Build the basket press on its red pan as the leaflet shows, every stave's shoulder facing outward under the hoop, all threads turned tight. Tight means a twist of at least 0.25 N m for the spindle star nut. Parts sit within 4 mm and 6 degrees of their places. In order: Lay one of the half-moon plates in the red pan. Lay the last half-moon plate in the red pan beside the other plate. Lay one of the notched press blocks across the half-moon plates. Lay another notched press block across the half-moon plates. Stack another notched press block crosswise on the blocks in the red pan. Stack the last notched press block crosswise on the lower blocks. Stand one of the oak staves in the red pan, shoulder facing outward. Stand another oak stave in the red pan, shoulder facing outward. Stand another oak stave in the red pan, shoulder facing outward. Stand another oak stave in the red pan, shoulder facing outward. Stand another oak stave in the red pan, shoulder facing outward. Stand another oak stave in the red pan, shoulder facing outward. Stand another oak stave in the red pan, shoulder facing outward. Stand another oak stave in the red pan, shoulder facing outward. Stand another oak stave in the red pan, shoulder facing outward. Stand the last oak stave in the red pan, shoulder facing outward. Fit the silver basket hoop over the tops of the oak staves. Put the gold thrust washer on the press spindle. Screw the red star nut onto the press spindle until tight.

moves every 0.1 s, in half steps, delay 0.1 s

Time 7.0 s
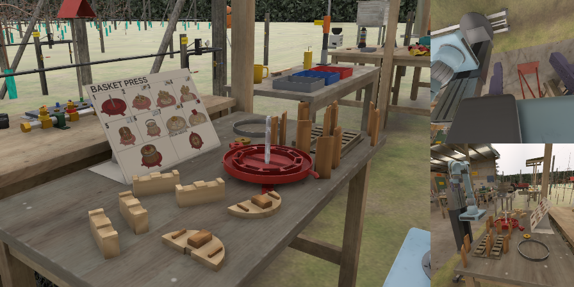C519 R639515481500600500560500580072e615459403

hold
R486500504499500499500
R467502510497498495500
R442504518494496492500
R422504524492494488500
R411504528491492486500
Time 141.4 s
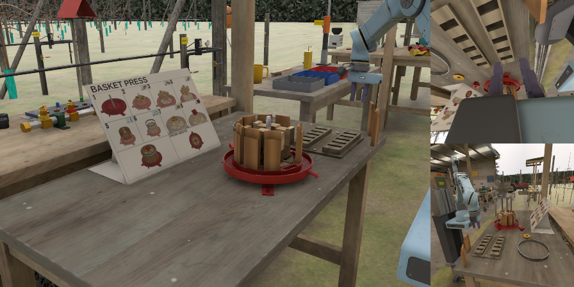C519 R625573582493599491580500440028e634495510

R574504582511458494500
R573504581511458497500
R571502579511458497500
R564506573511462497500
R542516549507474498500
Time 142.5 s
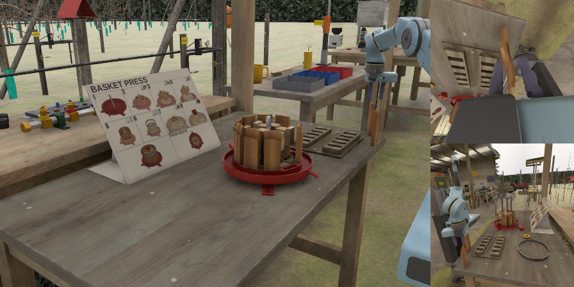C519 R647578606500600500598500480028e644519525

R500520503501502501500
R500540506
R504542504
R506528500499500501500
R506512500
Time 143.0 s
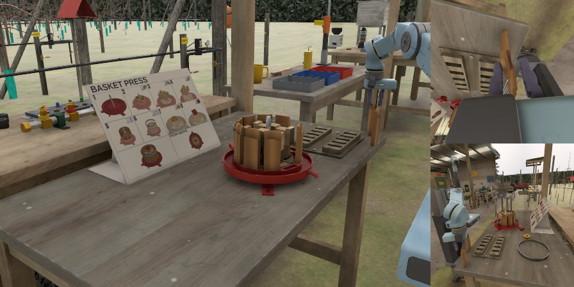C519 R648585607499600501598501479028e645521526

R501504501
hold
R500500500500500500473
hold
hold
hold
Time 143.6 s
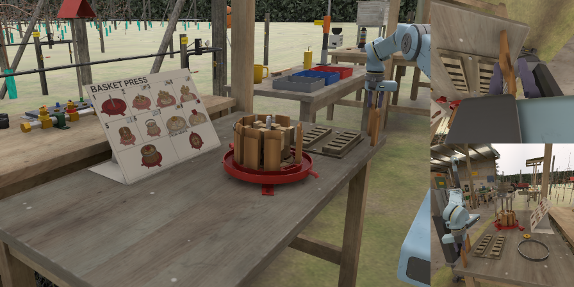C519 R648586607499600500598501479014e645522526

hold
hold
hold
hold
R499476499
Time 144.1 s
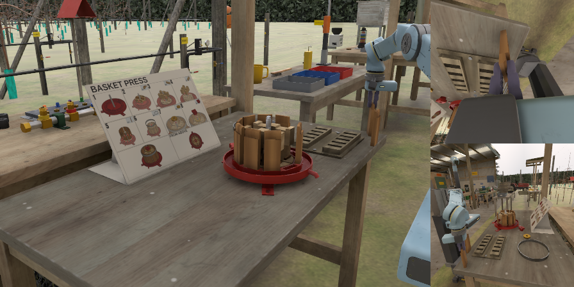C519 R648586607499600500598501479008e645522526

R494450495
R479432479501496499500
R458432460500492500500
R439450443500490500500e480410450
R429478432500488500500
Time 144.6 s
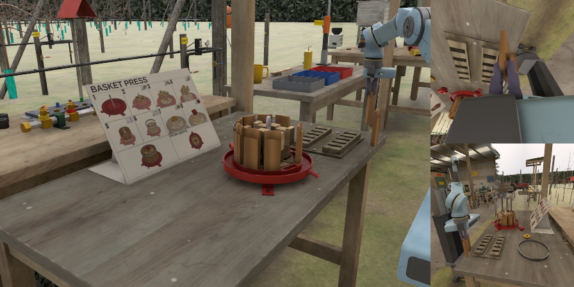C519 R640571599499600501599501484008e642506519

R424494426500486500500
R422498425500486500500
R419500423499486499500
R421500424499486499500
R421500424500486500500
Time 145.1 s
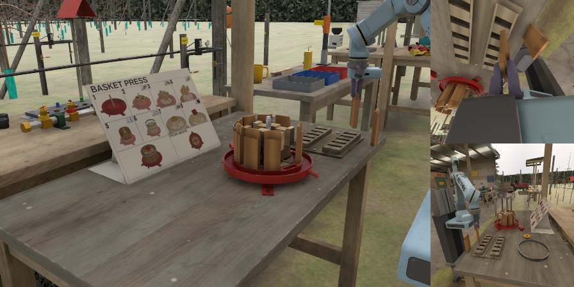C519 R618571579500600501600500497008e633489505

R419498423500488500500
R421498424500488500500
R422500425500486500500
R421500424500486500500
R421498424499486499500
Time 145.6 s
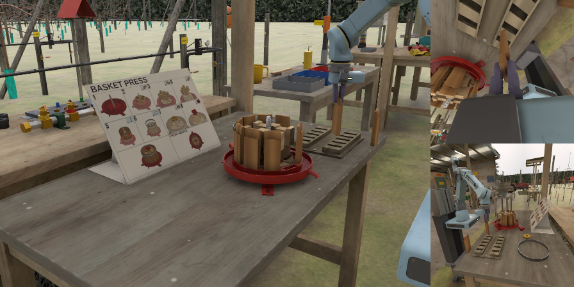C519 R597571558499600501600500509008e624480493

R421500424497486500500e475482467
R421500424499486501500e477484469
R421500424500486500500e471486466
R421500424500486500500e467488468
R424500426500486500500e467490471
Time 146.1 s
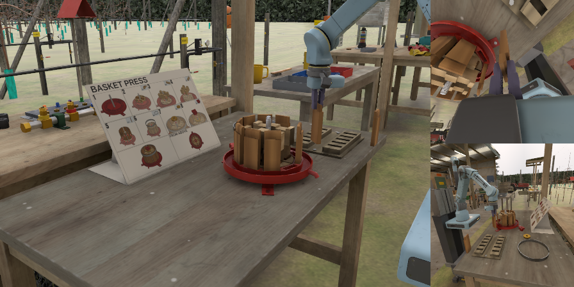C519 R575571538500600501597500522008e616475484

R428500433500488500500e470494473
R443504447500490500500e475500483
R464506465500494500500
R483504483
R494502495
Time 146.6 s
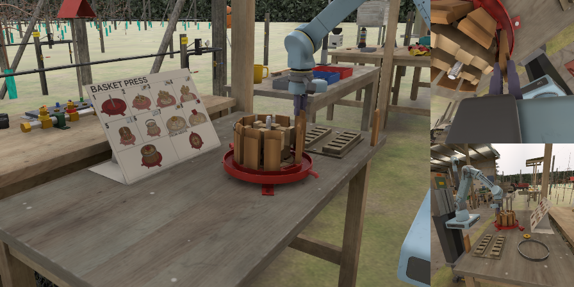C519 R562572526500600501596500529008e611475479

hold
hold
R500500500
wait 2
R490508499
R483516498497500500500
R487522499
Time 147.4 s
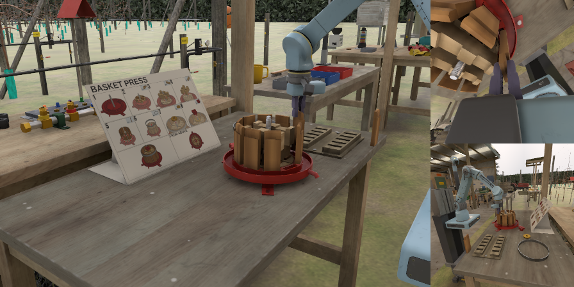C519 R560573526500600500596500529008e609476480

R497522500
R500522500
R500520500
R500512500
hold
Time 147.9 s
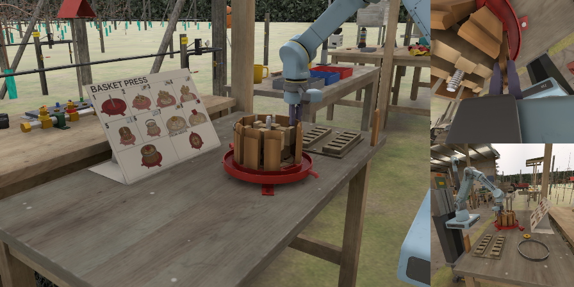C519 R559578526499600500596501529008e607478482

hold
R500502500500498500510
hold
R500502500500500500506
hold
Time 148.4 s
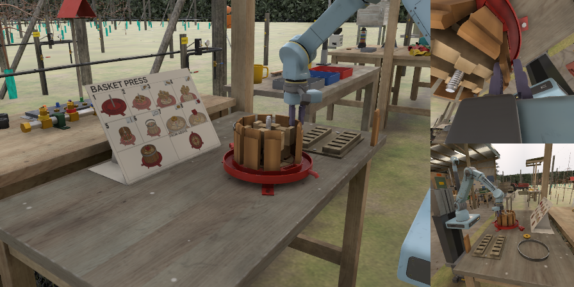C519 R559579526499600500595501530015e607478482

hold
hold
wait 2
R499482499
R500464500500502500500
R518460513499508499500
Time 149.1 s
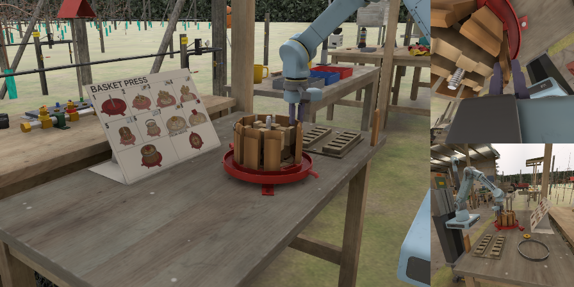C519 R559575525499600500596501529015e608477481

R543466530496514499500
R569480546496520499500
R584492553496526499512
R587500559493528499500
R590500561493530499500
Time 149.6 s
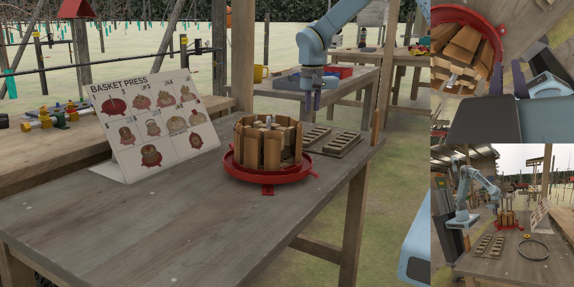C519 R580570539500600495600501507027e617475484

R590500559494530500500
R591500557494530500500
R590500559493528499500
R587500559493528499500e539518537
R587502559493530502500
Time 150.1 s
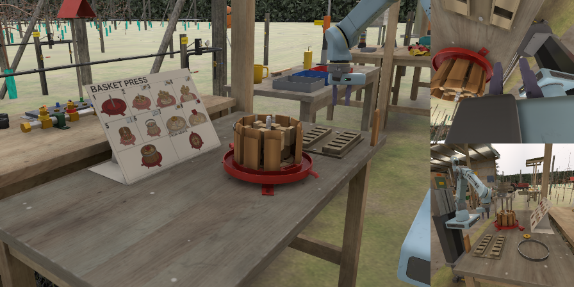C519 R601570553498599489598500482027e626478492

R590500559495530503500
R587500559494528500500
R585500557494528500500
R588502560495528503500
R587502559495528503500
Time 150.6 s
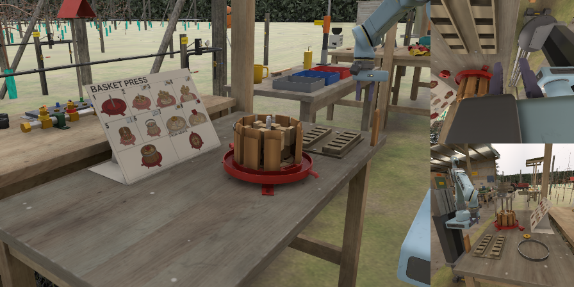C519 R628570570492598485589501454027e636486503

R579512552495526503500
R565524544496522502500
R541534529499514501500
R518536513500506500500
R504522501
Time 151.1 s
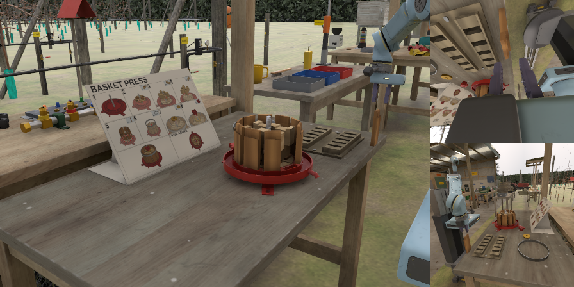C519 R640576578488598484582500442027e643496511

R500508500
hold
hold
hold
R500522500
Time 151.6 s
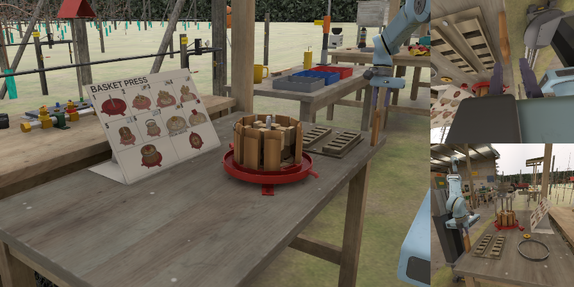C519 R640577578488598484582500442027e643496512

R501542501
R504542501
R505530497
R505514497
R501504499
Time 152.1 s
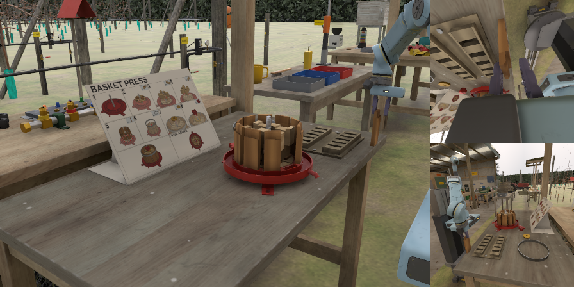C519 R641586578488598484582500442027e644499514

hold
R499500501500500500473
hold
R500500500
hold
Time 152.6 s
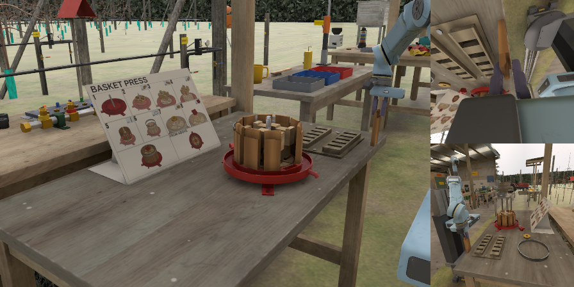C519 R641586578488598484582500442008e644499514

hold
hold
hold
hold
R500474500
R500446500
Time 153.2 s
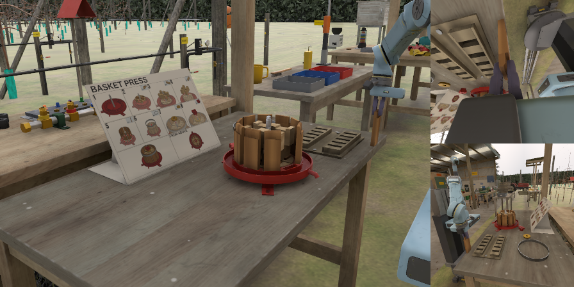C519 R641584578488598484582500442008e644498513

R500418500
R500402500
R500392500
R500388500
R500390500e507480483
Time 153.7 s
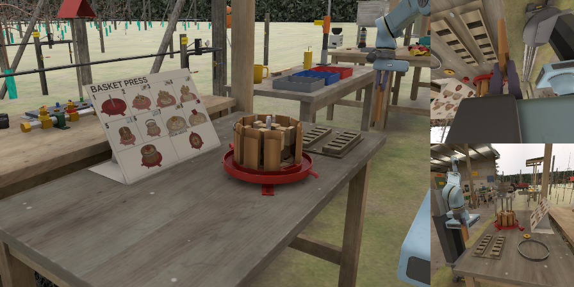C519 R641554578488598484582500442008e643490507

R496396496
R472426475499504501500
R440458450500506500500
R424484432500508500500
R419496425500510500500
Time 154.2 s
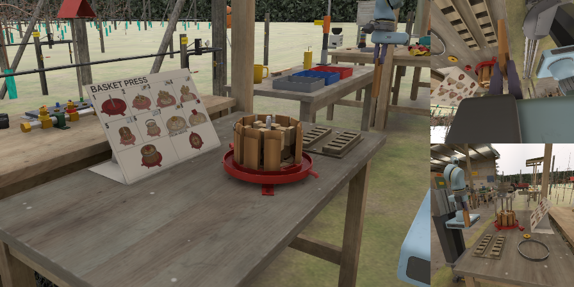C519 R628541567487598484578500438008e639480496

R418500424500510500500
R416500425500508500500
R419498425500508500500
R416500425500510500500
R418498424500510500500
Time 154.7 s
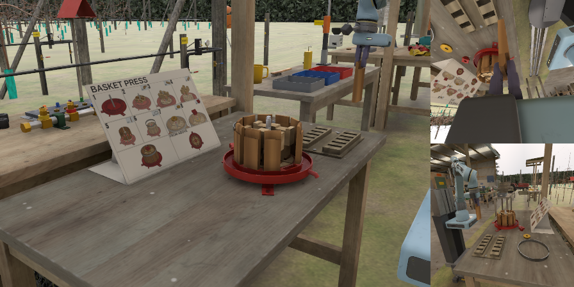C519 R608541549486598486573501432008e631469479

R416500425499508501500
R416500425499508501500
R416500425500508500500
R418498424500510500500
R418498424500510500500
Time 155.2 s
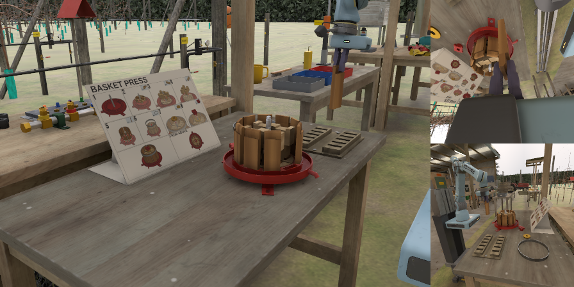C519 R583541526484598487566501425008e626464466

R418500424500508500500
R418500427500508500500
R416500425500510500500
R416500425500510500500
R422510428500508500500
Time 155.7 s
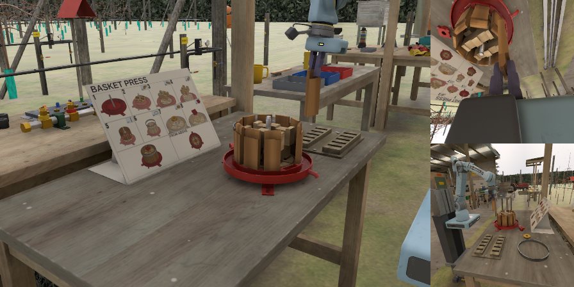C519 R562541508484598489560501420008e621462457

R433526437499506501500e481504497
R460560464499504501500
R488592489
R500608500
R501600501
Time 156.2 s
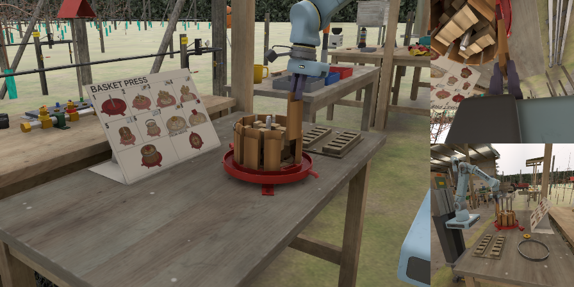C519 R553562500483598489558500418008e614466461

R503578500
R503552500
R500526500
R500508500
hold
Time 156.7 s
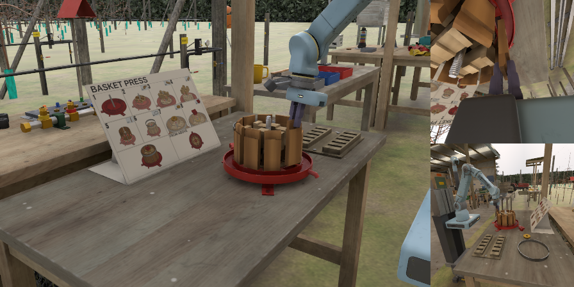C519 R553572500483598489558500418008e609469466

hold
hold
R496508507
R492516515
R492522512
R497522503
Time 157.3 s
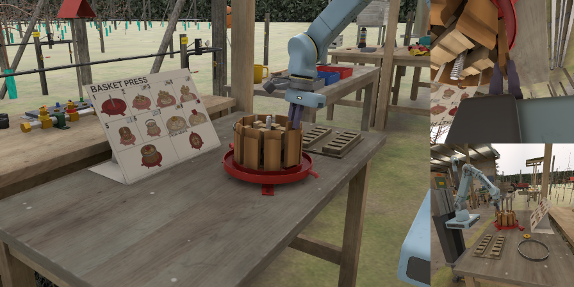C519 R552574502483598489558501418008e607471468

R501522499
R500520500
R500512500
hold
hold
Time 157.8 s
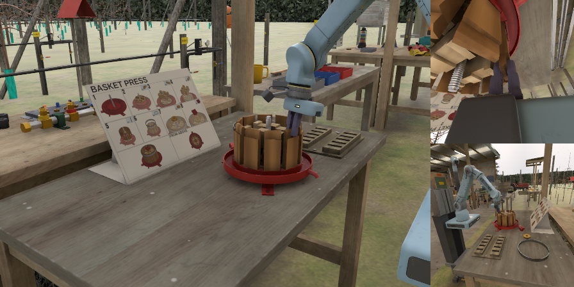C519 R552578502483598489558500418008e606472470

R500500500500500500510
hold
R500500500500500500505
hold
hold
